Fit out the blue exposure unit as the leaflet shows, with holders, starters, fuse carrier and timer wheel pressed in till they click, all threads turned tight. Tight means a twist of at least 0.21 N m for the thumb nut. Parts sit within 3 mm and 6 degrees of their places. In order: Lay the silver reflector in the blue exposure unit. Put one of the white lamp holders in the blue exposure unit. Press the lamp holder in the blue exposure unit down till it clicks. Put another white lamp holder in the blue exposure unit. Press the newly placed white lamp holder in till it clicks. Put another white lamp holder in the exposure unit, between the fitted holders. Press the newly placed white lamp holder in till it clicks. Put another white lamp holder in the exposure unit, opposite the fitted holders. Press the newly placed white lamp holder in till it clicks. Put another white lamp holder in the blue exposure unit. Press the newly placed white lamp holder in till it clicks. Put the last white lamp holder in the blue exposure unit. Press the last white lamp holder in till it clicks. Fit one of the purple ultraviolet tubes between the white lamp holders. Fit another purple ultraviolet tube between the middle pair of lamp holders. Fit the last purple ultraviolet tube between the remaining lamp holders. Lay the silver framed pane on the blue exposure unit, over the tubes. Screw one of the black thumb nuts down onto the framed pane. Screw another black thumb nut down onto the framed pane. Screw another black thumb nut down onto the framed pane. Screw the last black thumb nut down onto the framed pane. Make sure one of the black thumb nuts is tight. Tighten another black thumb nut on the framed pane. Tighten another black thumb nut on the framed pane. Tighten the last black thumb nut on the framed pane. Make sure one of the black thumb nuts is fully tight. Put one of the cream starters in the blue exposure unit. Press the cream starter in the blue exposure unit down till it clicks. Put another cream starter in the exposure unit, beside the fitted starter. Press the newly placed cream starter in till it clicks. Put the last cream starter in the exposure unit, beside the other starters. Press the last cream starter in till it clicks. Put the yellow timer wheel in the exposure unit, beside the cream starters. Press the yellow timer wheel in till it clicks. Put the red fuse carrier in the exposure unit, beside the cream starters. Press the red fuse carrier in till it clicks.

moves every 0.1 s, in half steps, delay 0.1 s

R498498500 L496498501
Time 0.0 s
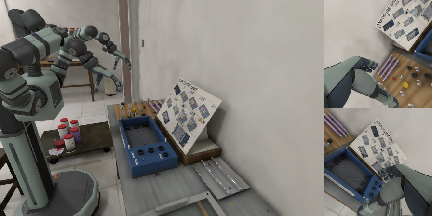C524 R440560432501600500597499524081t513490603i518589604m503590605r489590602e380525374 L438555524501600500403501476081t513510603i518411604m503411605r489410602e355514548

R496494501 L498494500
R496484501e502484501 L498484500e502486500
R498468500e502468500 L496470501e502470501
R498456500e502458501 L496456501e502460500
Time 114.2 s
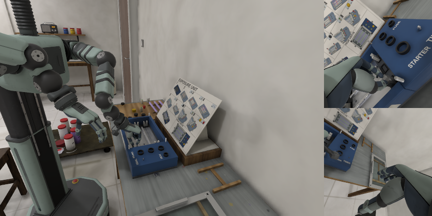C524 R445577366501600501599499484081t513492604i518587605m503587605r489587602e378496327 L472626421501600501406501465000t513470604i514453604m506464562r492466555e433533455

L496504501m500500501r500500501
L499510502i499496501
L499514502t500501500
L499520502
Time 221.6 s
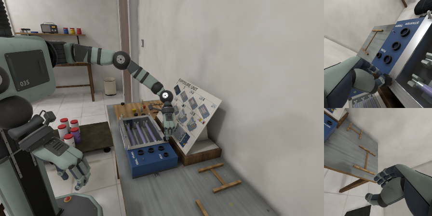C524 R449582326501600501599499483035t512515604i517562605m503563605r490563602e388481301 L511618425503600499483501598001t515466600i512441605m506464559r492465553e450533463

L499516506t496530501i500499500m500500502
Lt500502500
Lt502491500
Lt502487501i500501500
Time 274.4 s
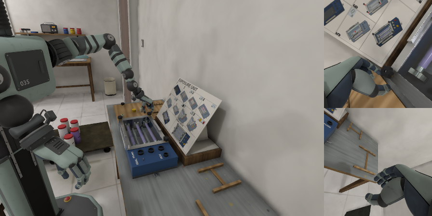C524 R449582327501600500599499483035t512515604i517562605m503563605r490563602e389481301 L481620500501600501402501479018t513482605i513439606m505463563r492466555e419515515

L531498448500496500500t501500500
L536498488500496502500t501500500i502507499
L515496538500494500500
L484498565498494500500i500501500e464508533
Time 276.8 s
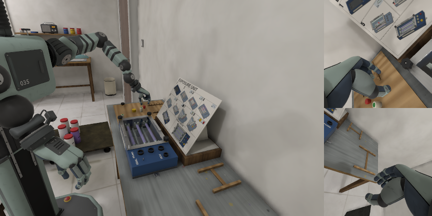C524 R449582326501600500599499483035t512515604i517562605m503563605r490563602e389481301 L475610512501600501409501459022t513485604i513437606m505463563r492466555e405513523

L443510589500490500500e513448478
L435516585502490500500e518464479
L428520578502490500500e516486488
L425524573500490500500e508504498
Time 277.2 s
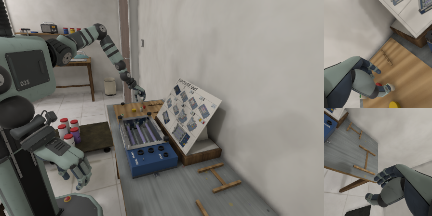C524 R450582326501600501599499483035t512515604i517562605m503563605r490563602e389481301 L464612531500600501411501454022t513485604i513437606m505463563r492466555e407502519

L421526568500492500500e496516507
L421526566500492500500
L420528564500490500500
L422528561500490500500
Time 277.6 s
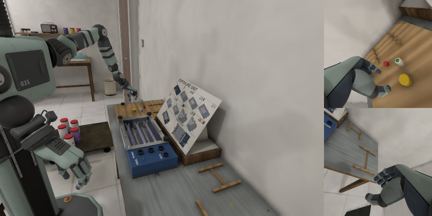C524 R450582326501600500599499483035t512515604i517562605m503563605r490563602e389481301 L447618547500600501415501448022t513485604i513437606m505463563r492466555e406504520

L422528563500492500500
L422528563502492500500
L423530559502490500500
L428534554500490500500
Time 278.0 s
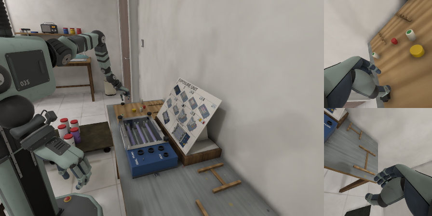C524 R450582326501600500599499483035t512515604i517562605m503563605r490563602e389481301 L430624561500600501418501442022t513485604i513437606m505463563r492466555e401513524

L445532539500494502500
L473516517500496502500
L494500501
hold
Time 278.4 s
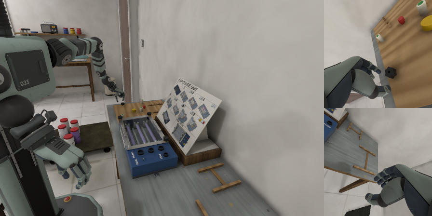C524 R449582326501600500599499483035t512515604i517562605m503563605r490563602e389481301 L419631570499600501421500438022t513485604i513437606m505463563r492466555e396521527

hold
hold
hold
L500500498
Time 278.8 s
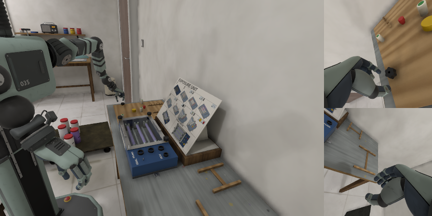C524 R450582326501600501599499483035t512515604i517562605m503563605r490563602e389481301 L419630570499600501422500438022t513485604i513437606m505463563r492466555e396521527

hold
hold
hold
L511504493500502498500
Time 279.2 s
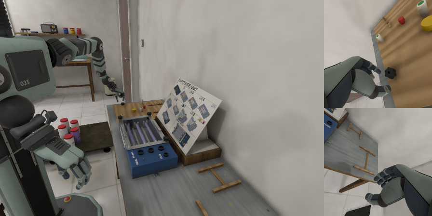C524 R450582326501600500599499483035t512515604i517562605m503563605r490563602e389481301 L419631570499600501422500438022t513485604i513437606m505463563r492466555e396521527

L524512488500504498500
L520522489501502498500
L513522493501502498500
L503514497
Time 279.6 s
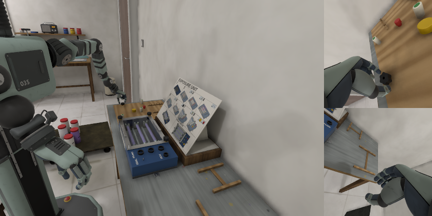C524 R450582326501600500599499483035t512515604i517562605m503563605r490563602e389481301 L423634568500600501421501439022t513485604i513437606m505463563r492466555e395523527

hold
hold
hold
L498498499t500496500i500504500
L498500499t500494500i500506500
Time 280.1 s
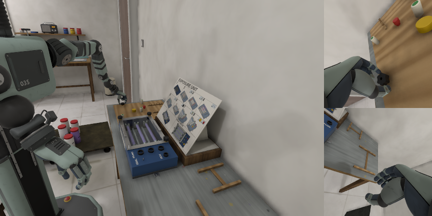C524 R449582326501600500599499483035t512515604i517562605m503563605r490563602e389481301 L424636568500600501420501440022t513485604i513437606m505463563r492466555e394525528

hold
Lt500496500i500506500
Lt500496500i500506500
Lt500496500i500506500
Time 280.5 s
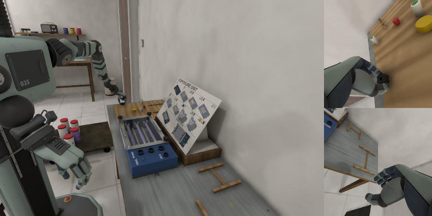C524 R450582326501600500599499483035t512515604i517562605m503563605r490563602e389481301 L423636568500600501420501440013t513479604i513443606m505463563r492466555e394525528

Lt500497500i500504499
Lt500491498i501510497m500500498r500500498
Lt501484495i502516494m500500497
Lt501483494i502517494r500500498
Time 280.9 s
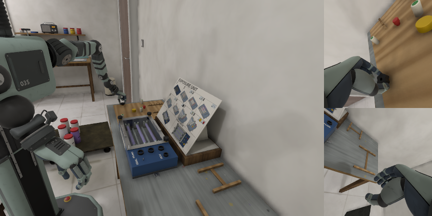C524 R450582326501600500599499483035t512515604i517562605m503563605r490563602e389481301 L423636568500600501420501440012t513478605i513445606m505463562r492466554e394525528

L498492499t502481494i503518494m500500497r500500498
L498482499r500500498
L498466499m500500497r500500498
L498456499r500500498
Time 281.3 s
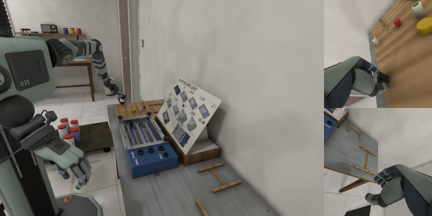C524 R449582326501600500599499483035t512515604i517562605m503563605r490563602e389481301 L423633568500600501420501440011t513478604i513446605m505463558r492466552e395524528

L498470499
L498488499m500500498r500500498
hold
hold
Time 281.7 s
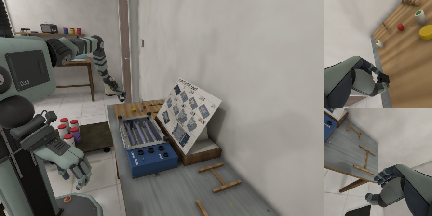C524 R450582326501600501599499483035t512515604i517562605m503563605r490563602e389481301 L423628568500600501420501440011t513478604i513446606m505463556r492466550e398519526

L513488458500504500500m500500498r500499498e509474494
L526480416500510500500e520456487
L531474403500512500500e521454485
L531476403500512500500m500499498r500499499
